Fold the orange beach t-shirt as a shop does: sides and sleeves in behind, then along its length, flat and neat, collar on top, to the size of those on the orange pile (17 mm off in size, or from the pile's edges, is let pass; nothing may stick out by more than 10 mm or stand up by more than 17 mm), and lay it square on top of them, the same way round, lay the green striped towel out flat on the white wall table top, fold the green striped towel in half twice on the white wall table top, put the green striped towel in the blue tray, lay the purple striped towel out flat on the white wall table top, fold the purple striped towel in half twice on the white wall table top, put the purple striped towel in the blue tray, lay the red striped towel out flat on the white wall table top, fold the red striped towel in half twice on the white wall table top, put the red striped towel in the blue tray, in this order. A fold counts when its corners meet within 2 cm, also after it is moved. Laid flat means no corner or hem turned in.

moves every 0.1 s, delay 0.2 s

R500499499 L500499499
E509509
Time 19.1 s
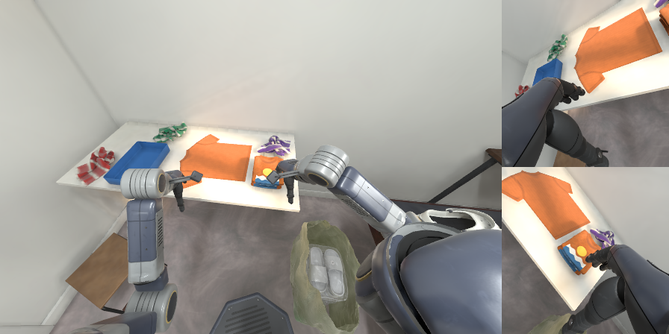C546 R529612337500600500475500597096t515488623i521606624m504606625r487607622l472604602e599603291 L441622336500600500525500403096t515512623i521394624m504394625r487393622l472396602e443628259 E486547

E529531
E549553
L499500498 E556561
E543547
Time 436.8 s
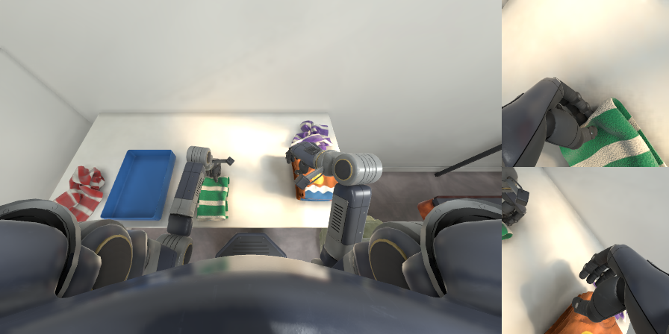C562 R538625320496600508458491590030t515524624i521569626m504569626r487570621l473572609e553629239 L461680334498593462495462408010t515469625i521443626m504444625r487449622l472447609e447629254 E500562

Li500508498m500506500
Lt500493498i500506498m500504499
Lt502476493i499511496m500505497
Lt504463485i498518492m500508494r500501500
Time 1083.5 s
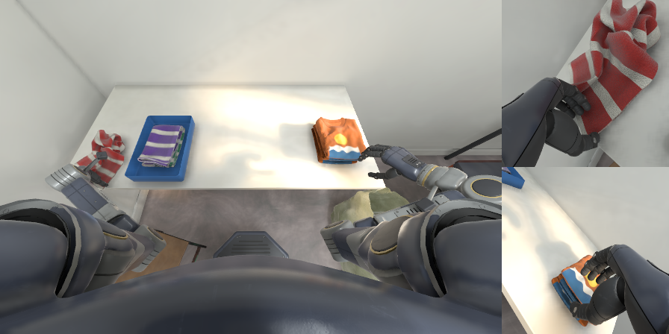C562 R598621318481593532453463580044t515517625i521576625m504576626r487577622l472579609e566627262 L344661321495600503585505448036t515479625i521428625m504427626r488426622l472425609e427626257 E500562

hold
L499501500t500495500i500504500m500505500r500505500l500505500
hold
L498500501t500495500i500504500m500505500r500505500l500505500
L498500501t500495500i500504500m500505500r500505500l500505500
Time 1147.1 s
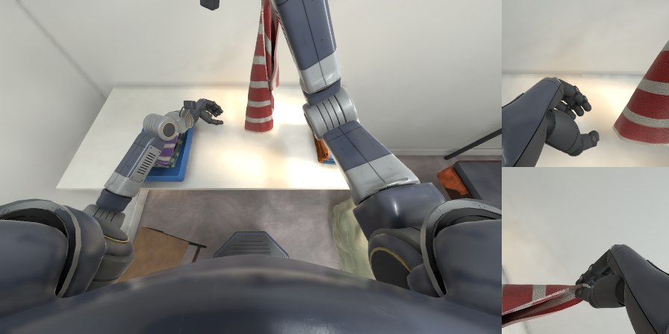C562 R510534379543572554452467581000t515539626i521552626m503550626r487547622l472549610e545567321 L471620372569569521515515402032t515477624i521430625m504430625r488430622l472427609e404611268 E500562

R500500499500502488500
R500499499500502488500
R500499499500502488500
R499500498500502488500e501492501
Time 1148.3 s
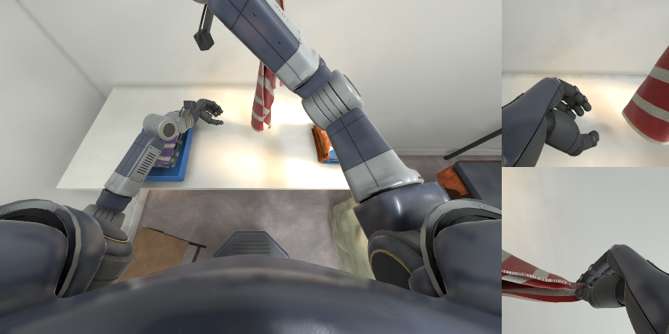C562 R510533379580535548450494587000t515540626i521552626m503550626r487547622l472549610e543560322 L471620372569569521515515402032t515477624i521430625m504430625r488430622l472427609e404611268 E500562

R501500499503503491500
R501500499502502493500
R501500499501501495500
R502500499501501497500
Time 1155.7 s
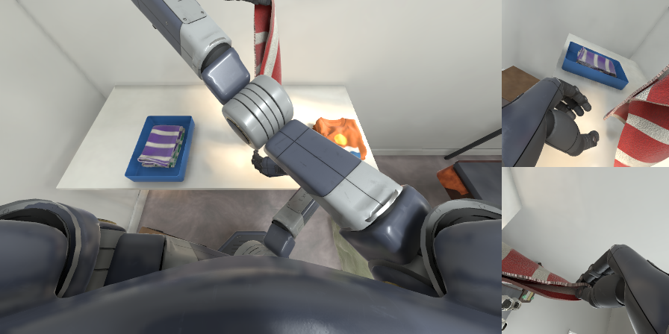C562 R507533365593529479523497597000t515540626i521552626m503550626r487547622l472549610e504550304 L513628337471550582594500533032t515477624i521430625m504430625r488430622l472427609e505604245 E500562

hold
hold
hold
hold
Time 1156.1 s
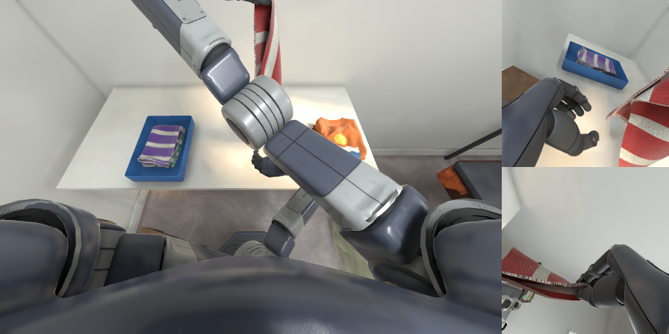C562 R507533365593529479523497597000t515540626i521552626m503550626r487547622l472549610e504550304 L513628337472550582594500533032t515477624i521430625m504430625r488430622l472427609e505604245 E500562

hold
hold
hold
hold
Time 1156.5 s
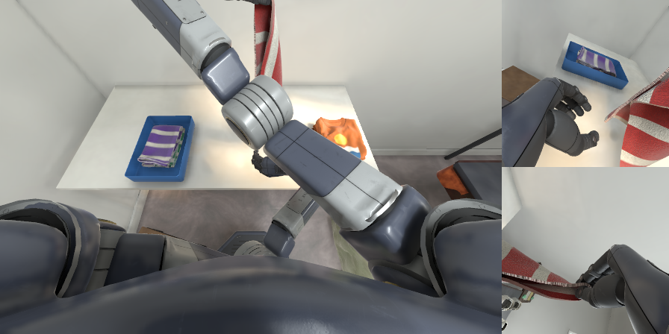C562 R507533365593529479523497597000t515540626i521552626m503550626r487547622l472549610e504550304 L513628337472550582594500533032t515477624i521430625m504430625r488430622l472427609e505604245 E500562

hold
hold
hold
hold
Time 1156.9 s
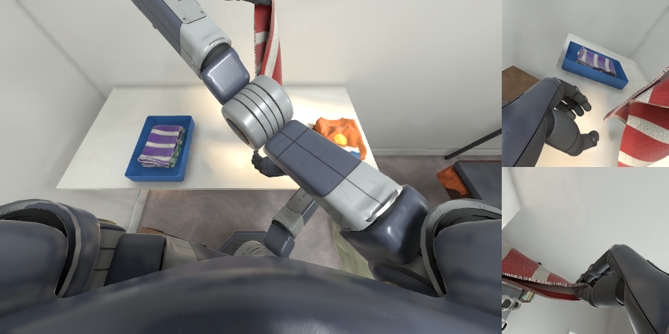C562 R507533365593529479523497597000t515540626i521552626m503550626r487547622l472549610e504550304 L513628337472550582595500533032t515477624i521430625m504430625r488430622l472427609e505604245 E500562

hold
hold
hold
hold
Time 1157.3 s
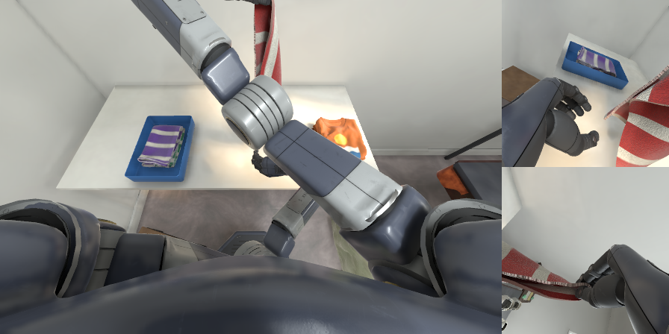C562 R507533365593529479523497597000t515540626i521552626m503550626r487547622l472549610e504551304 L513628337472550582595500533032t515477624i521430625m504430625r488430622l472427609e505604245 E500562

hold
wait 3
L499499500
L498499502
L496500505
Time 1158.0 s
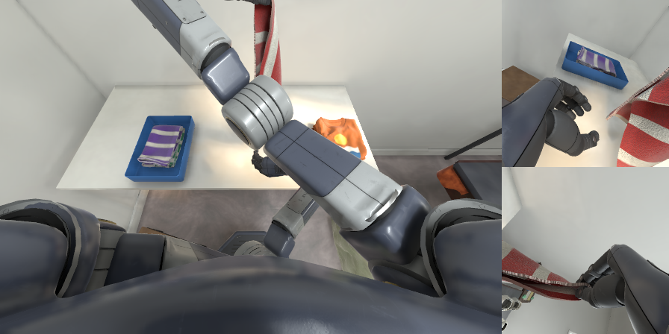C562 R507533365593529479523497597000t515540626i521552626m503550626r487547622l472549610e504550304 L513628337472550582595500533032t515477624i521430625m504430625r488430622l472427609e505604245 E500562

L494500506
L493500507500501500500
L493500508
L494500507
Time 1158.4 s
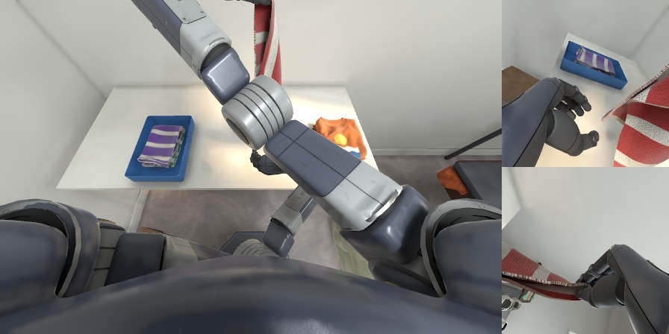C562 R507533365593529479523497597000t515540626i521552626m503550626r487547622l472549610e504550304 L511628339472550582595500533032t515477624i521430625m504430625r488430622l472427609e505604246 E500562

L495499506
L496499505500501500500
L497500503
L498500501
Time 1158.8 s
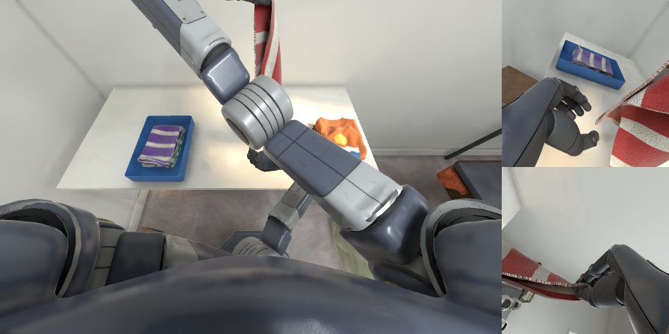C562 R507533365593529479523497597000t515540626i521552626m503550626r487547622l472549610e504551304 L509628343472550582595500532032t515477624i521430625m504430625r488430622l472427609e504605247 E500562

hold
hold
hold
hold
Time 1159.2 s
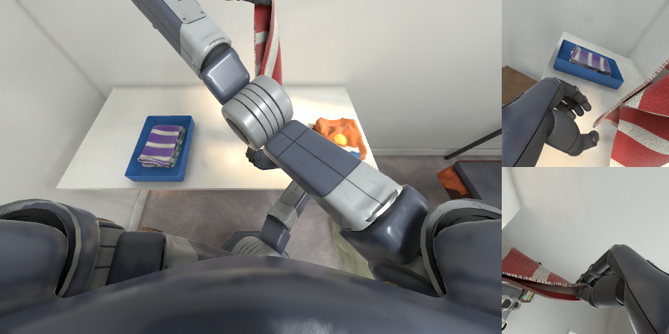C562 R507533365593529479523497597000t515540626i521552626m503550626r487547622l472549610e504551304 L508628344473550582595500531032t515477624i521430625m504430625r488430622l472427609e504605247 E500562

hold
L499499499
hold
L499500499
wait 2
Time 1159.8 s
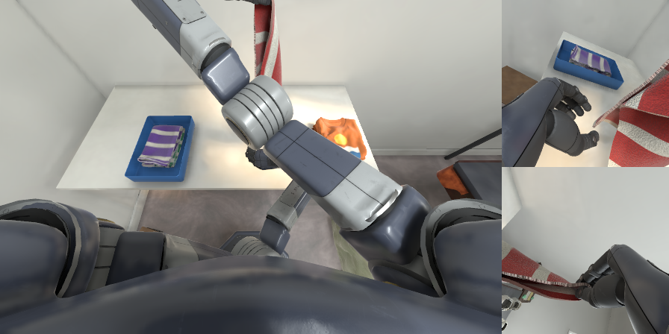C562 R507533365593529479523497597000t515540626i521552626m503550626r487547622l472549610e504551304 L507628344473550582595500531032t515477624i521430625m504430625r488430622l472427609e504605247 E500562

hold
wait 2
L499499500t500497500i500503500m500503500r500503500l500503500
L498499502t500495499i499500500m500501500
L496500504t500497500i500501500m500502500r500502500
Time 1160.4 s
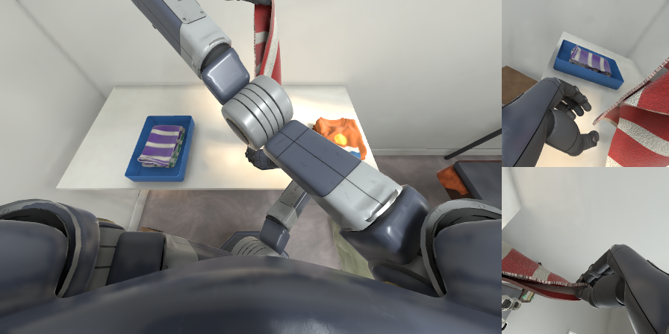C562 R507533365593529479523497597000t515540626i521552626m503550626r487547622l472549610e504551304 L507628344473550582595500531032t515477624i521430625m504430625r488430622l472427609e504606247 E500562

L495500506t500497500
L494500507t501492498i500504499m500502499
L494500507t500500501i500499500m500500501
L494500506t500495499i500502500m500502500
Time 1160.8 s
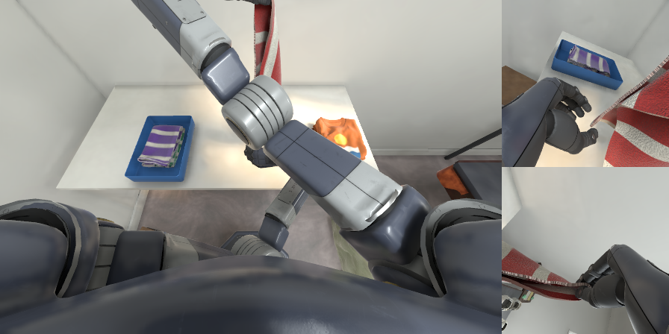C562 R507533365593529479523497597000t515540626i521552626m503550626r487547622l472549610e504551304 L506628346473550582595500531025t515472624i521431625m504432625r488432622l472430609e504606248 E500562

L495499506t499505501i500500501m500500501
L496499505
L497499503
hold
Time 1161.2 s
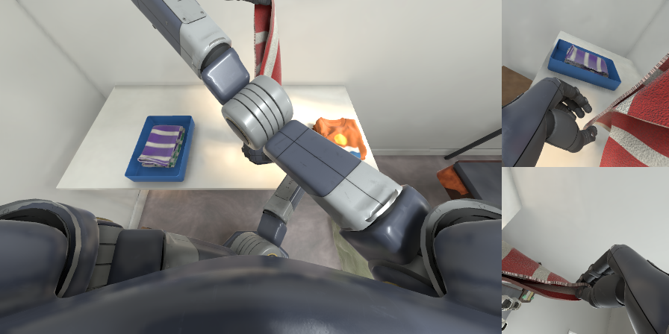C562 R507533365593529479523497597000t515540626i521552626m503550626r487547622l472549610e504551304 L503628350473550582595500531023t515471624i521433625m504433625r488432622l472430609e503606250 E500562

hold
L500500499
hold
hold
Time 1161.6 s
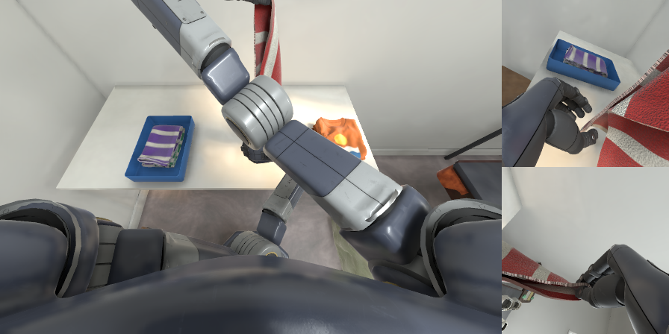C562 R507533365593529479523497597000t515540626i521552626m503550626r487547622l472549610e504551304 L503628350473550582595500531026t515474624i521433625m504433626r488432622l472430609e503606251 E500562

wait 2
L501497498t500495500i500505500m500506499r500506500l500505500
L501494498
L501493498t500495500i500505500m500505500r500506500l500506500
L501495498t500496500i500505500m500504500r500506500l501506500
L501497498t500496500i500505500m500504500r500506500l501506500
